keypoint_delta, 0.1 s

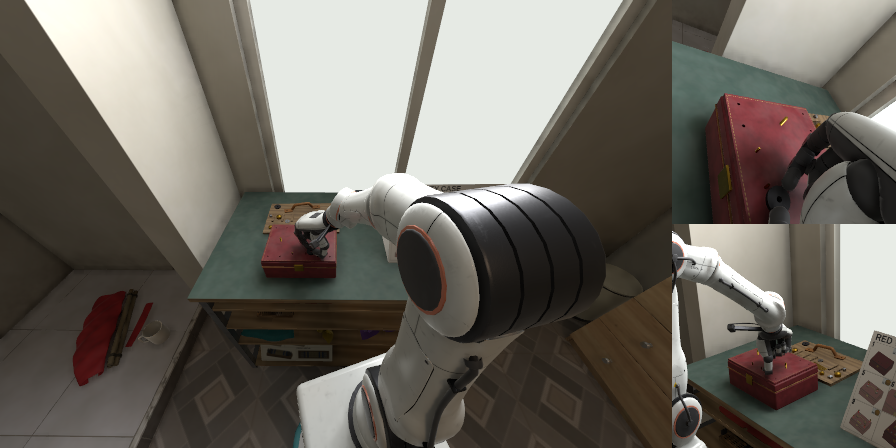R -85 608 525, -1 100 2, -75 -3 66, 10, tips 25 43 155, 25 88 157, 9 62 94, -14 58 84, -30 58 76. Base. Camera 709, 0 67 74, 100 0 0

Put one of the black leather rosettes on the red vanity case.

R500495501493500506509501492t500505498i501495498m500500497r499501497l500501498
